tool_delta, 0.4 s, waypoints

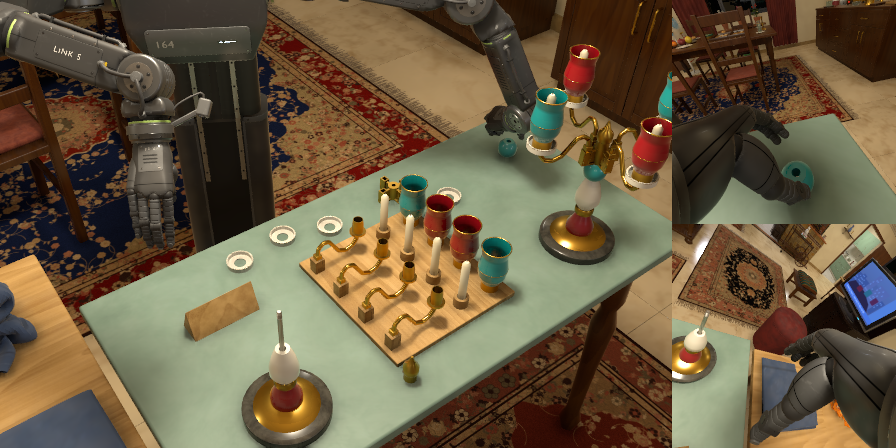R -250 722 818, 0 100 0, 9 0 -100, 81, tips 13 -10 103, 18 89 104, 3 90 105, -11 90 102, -24 88 86. L 405 1015 1463, 37 85 37, 70 1 -71, 57, tips 12 -4 105, 20 -74 105, 6 -74 105, -8 -34 56, -18 -33 50. Base. Camera 1090, 0 67 74, 100 1 0

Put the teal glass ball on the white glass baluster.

R500500500 L489503524498501502501t500499500i500501500m500501500l500500500 B500500500
